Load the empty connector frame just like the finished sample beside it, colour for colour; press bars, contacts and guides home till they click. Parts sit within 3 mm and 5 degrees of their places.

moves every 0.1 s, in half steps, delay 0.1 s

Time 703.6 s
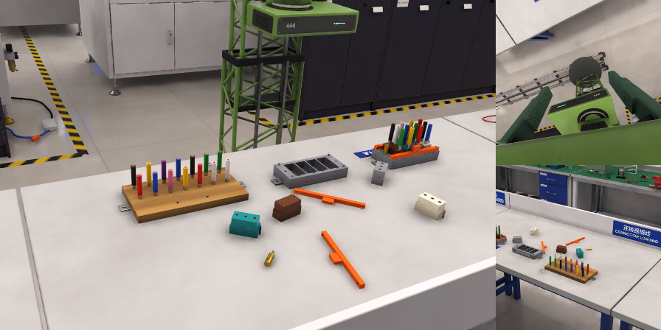C527 R571530636500600500406500465104e546378705

hold
B500496495
B500486481
B500473463
B501462448
B503455440
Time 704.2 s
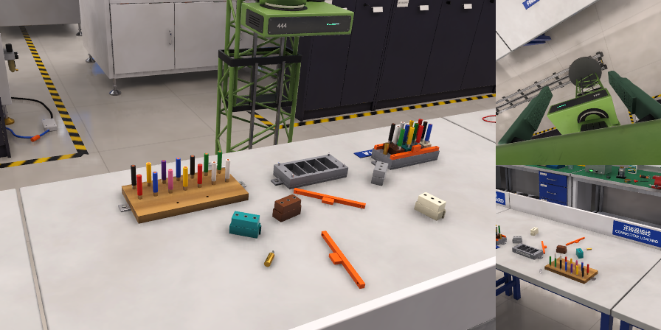C527 R556530630500600500404500473104e540378702

B505453437
B506457441
B507465451
B506476466
B503489484
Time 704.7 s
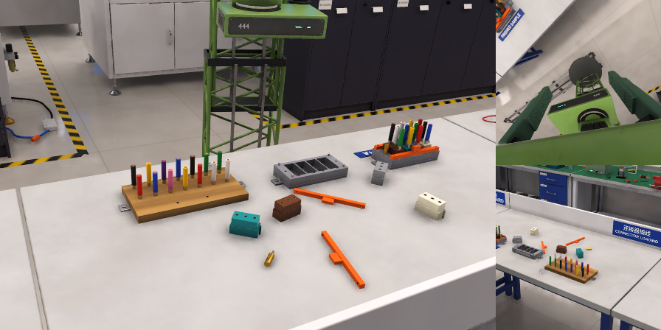C527 R515530616500600501400500494104e513378690

hold
hold
hold
hold
hold
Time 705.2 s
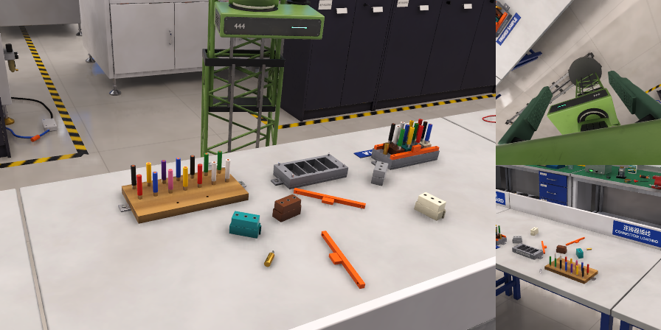C527 R513530615500600500400500495104e510378689

R501500492500498500465
R502498478
R506498449500494500500
R510500421500490500500
R513502393500486500500
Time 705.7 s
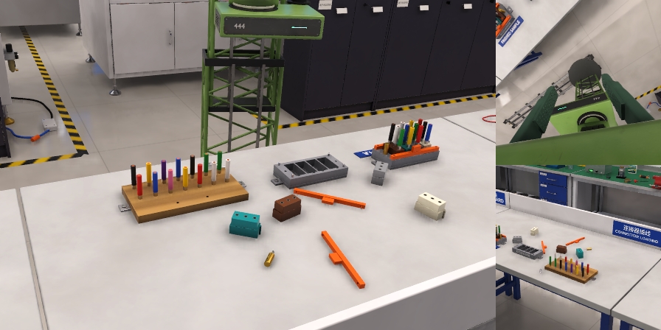C527 R514530608500600500400500492073e510378684

R514504376500484500500
R514516372500482500500
R516534372498482500500
R514558378498484500500
R513574391498486500500
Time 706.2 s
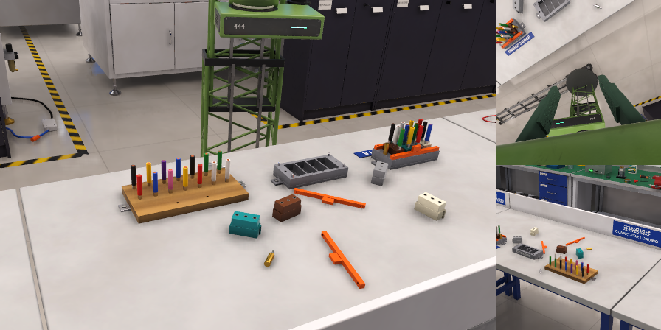C527 R518535574500600501403500476069e513383653

R512584397498486500500
R512588401498486500500
R512590401498486498500
R512590399498488498500
R512590397498488500500
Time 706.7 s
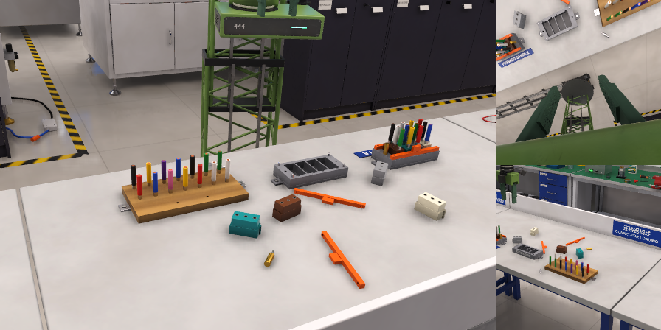C527 R522561543500600501407500463069e517403609

R512594395498486500500
R511596393498486500500
R511596393498486500500
R513598391498484500500
R513600389498484500500
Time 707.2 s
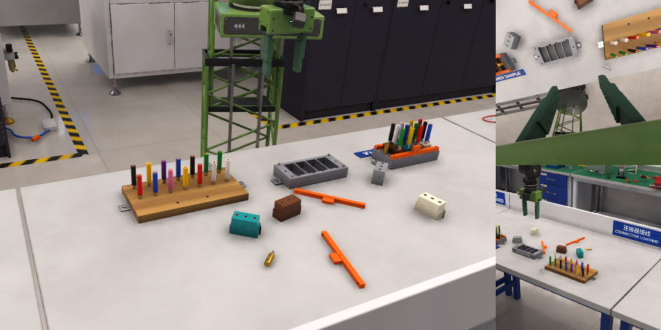C527 R526587514500600501413500450069e520428578

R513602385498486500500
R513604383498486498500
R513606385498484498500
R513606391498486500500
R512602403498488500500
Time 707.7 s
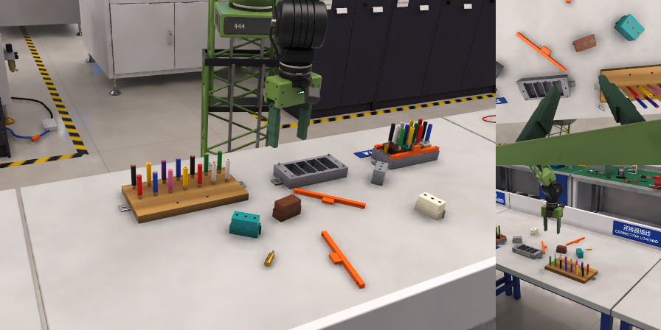C527 R529613486500600501420501440069e522453556

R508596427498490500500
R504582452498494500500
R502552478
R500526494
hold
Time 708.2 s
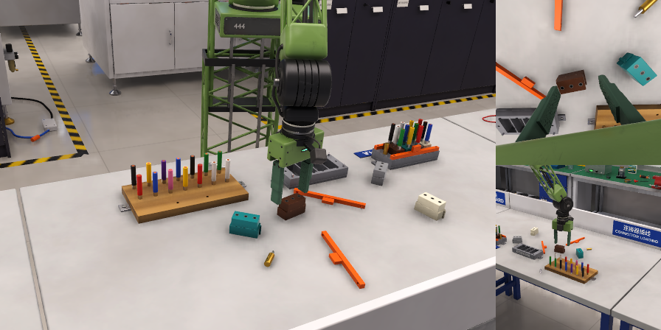C527 R531633471500600501424500435069e524479542

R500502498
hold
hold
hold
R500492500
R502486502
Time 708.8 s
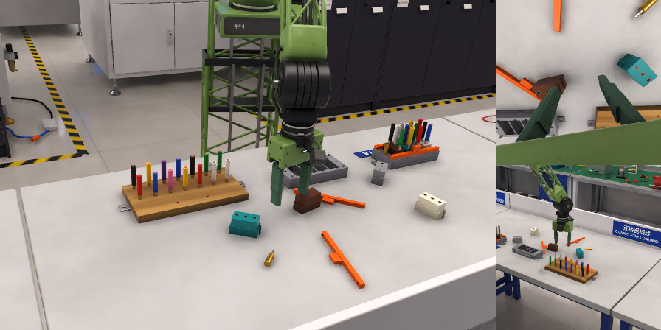C527 R531634471500600500424500435069e524479542

R511484511
R524490520
R541494533500504500500
R554500542500506500500
R545506536500504500500
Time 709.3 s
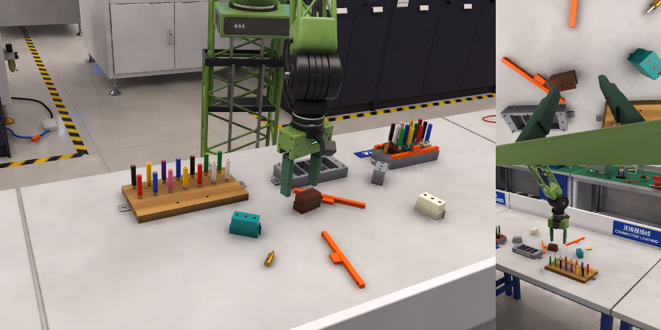C527 R538631477500600500423500436069e528475544

R528514524500502500500
R511516511
R502512502
R500506500
hold
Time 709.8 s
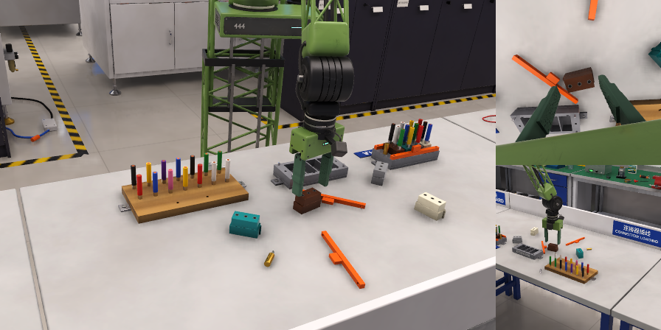C527 R543634481500600500422500437069e533474545

hold
hold
R498504500
R498506500
R498512498
R498518498
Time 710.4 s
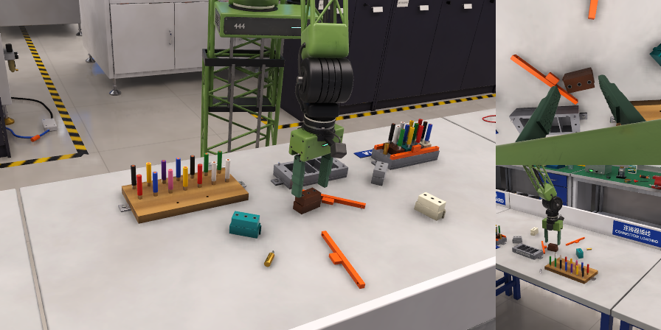C527 R543635481500600500422500437069e533475545

R498524498
R500526500
R500520500
R500512500500500500460
R500504500500500500460
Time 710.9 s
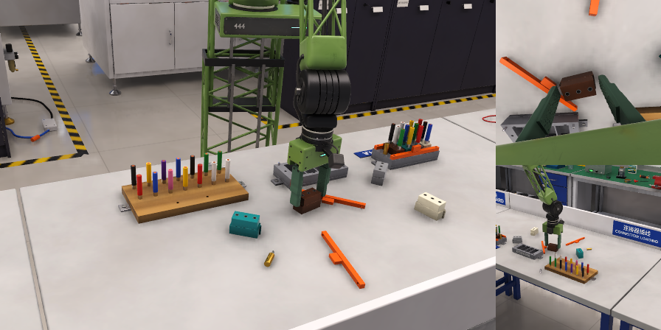C527 R543640481500600500422500437069e533480543

R500502500500500500460
R500502500500500500460
R500502500500500500490
R500502500500500500490
R500502500500500500490
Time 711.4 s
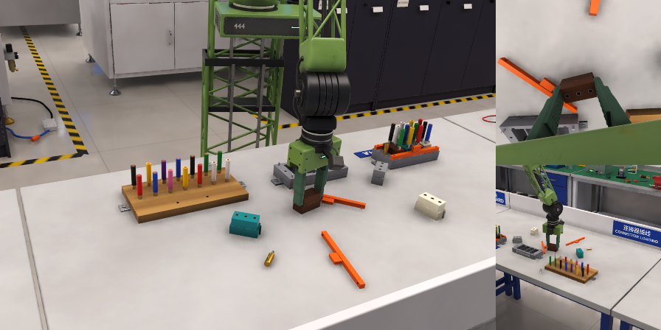C527 R543641481500600500422500437051e533480543

hold
hold
R498484502500502500500
R498466504500506500500
R499446512500520500500
R498440520500536500500
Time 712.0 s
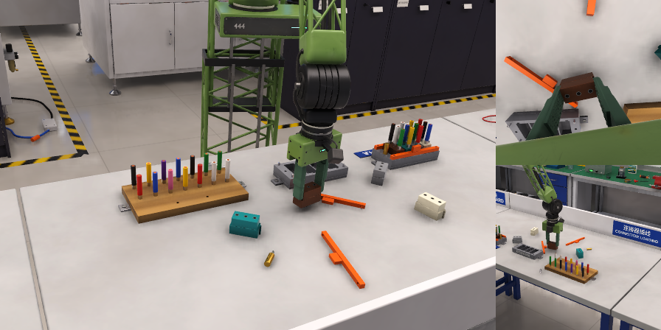C527 R542636482500600500419500441051e533477544

R495458535502554500500
R493482543502570500500
R494500545500578500500
R494498547500580500500
R494498549500580500500
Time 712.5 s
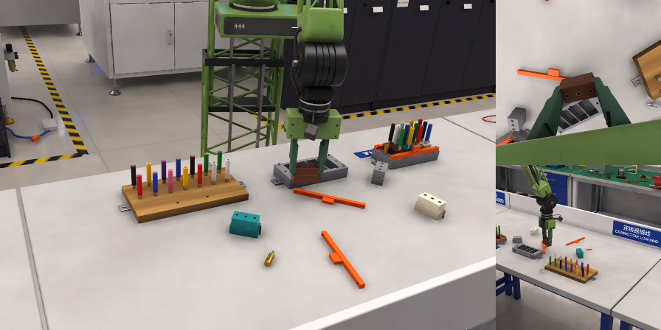C527 R541629492500600500400500497051e532466549

R494502549502580500500
R494500549502580500500
R494498547500580500500
R494500545500576500500
R493502543502570500500
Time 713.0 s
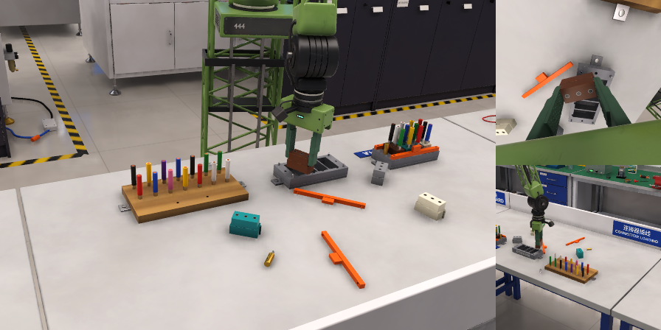C527 R539629505500600500426500567051e532461553

R495510533502552500500
R498516520500534500500
R501518508500518500500
R500514504
hold
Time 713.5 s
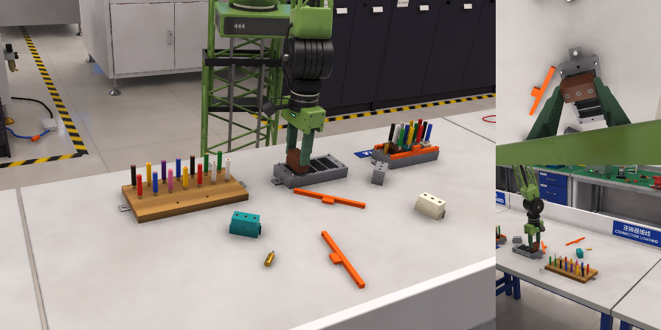C527 R538632511500600500454500589051e532461552

R500502500
hold
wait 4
R502500500
hold
R500500500
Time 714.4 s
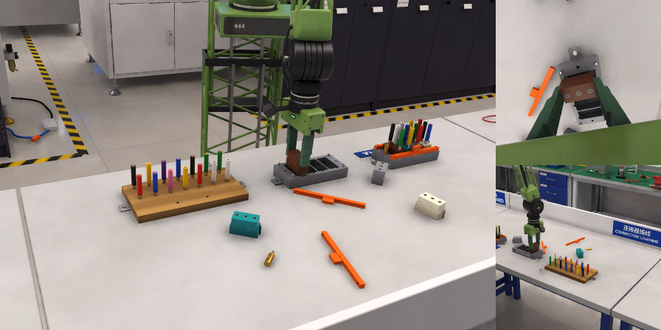C527 R538633511500600500454500589051e532461552

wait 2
R502500498
R504502496
R502502496
hold
R500502500500500498500
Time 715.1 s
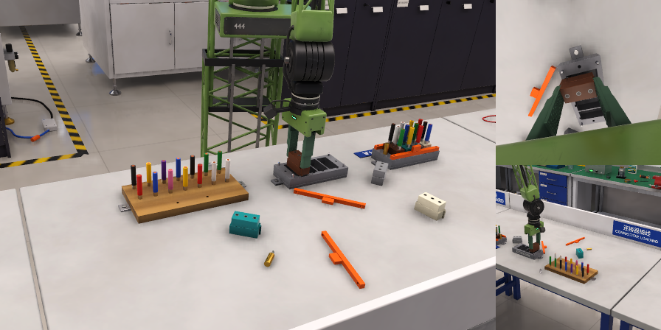C527 R539633511500600500454500589051e532462552

R500508500
R500510500
R500510500
R500514500
R500500500
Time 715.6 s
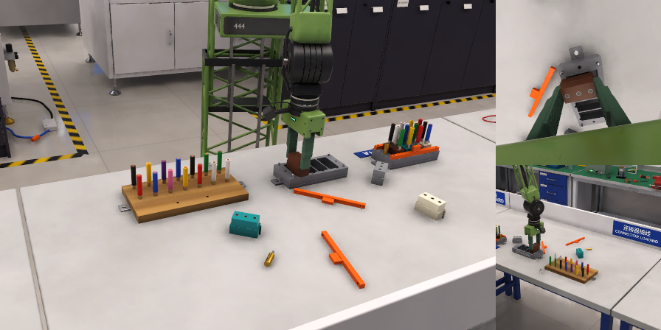C527 R539634511501600500454500589051e532463551

hold
hold
hold
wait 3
R502502500
R502504500
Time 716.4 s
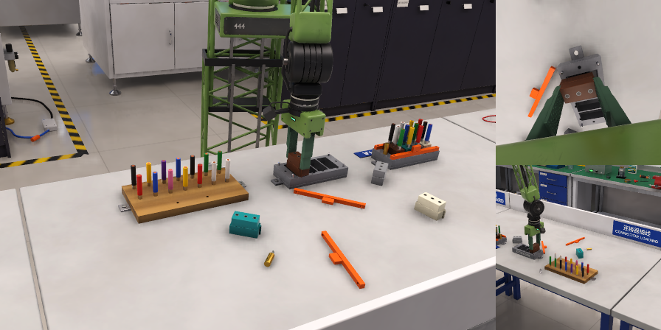C527 R539634511501600500454500589051e532463552

R502506500
hold
hold
R500506500500500500500
R502504500
hold
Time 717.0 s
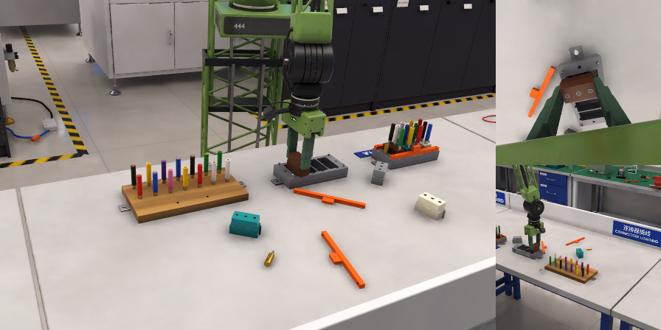C527 R539634511501600500454500589051e532463552

R500506498
hold
R498506500
R496506502
hold
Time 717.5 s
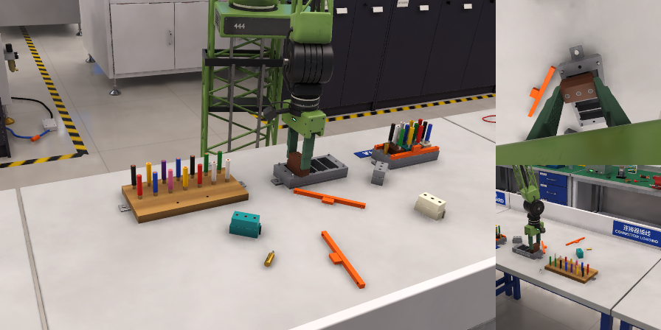C527 R539634511501600500454500589051e532463552

R500504502
R500506504
R502506502
hold
R504506500
